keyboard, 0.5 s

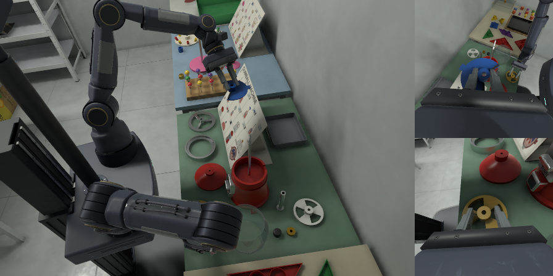R -139 1020 501, -7 65 76, 100 0 9, 48. L 23 617 775, 36 64 -68, -88 0 -47, 27. Base. Camera 1050, -8 75 65, 99 10 0

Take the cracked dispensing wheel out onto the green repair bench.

R> d2 r48 s11 L> x27
